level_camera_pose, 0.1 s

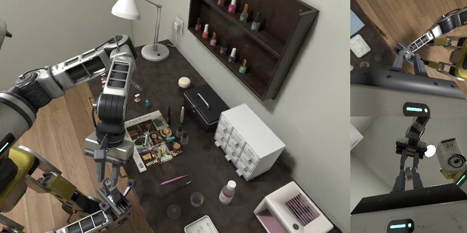R -151 648 298, 0 -100 0, -73 0 68, 19. L -151 607 299, -13 91 -40, -96 0 29, 28. Camera 889, 4 75 66, 100 -5 0
R462662325500400500427500568019 L462652325487591460404500529028

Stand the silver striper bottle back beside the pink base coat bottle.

R462662325500400500427500568000 L462652325488591460404500529000
